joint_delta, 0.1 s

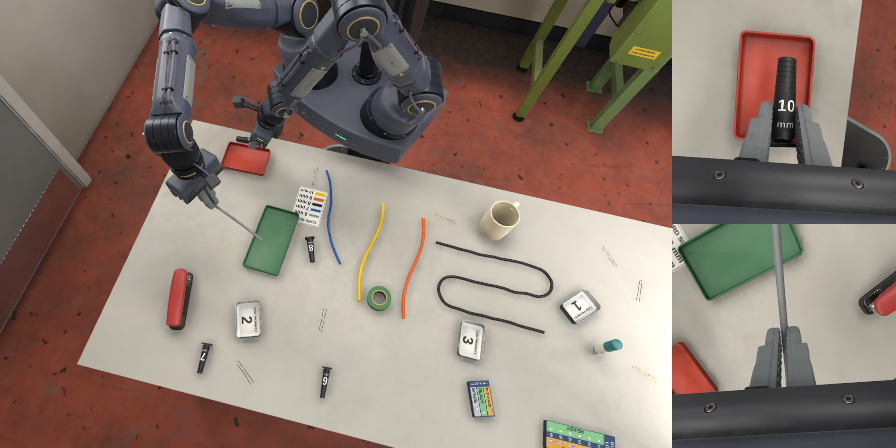R joints -1 59 40 59 -42 78 -53, 594 -16 209, 0 20 -98, 100 1 0, 5. L joints -48 48 -7 117 2 5 -26, 351 -118 92, 18 -39 -90, -90 -43 0, 18. Torso joints 588. Base. Camera 830 464 1117, -37 -22 -90, -60 80 5

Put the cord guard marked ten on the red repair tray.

R501497500504500498502495 L497499499502501498501482 B511503489
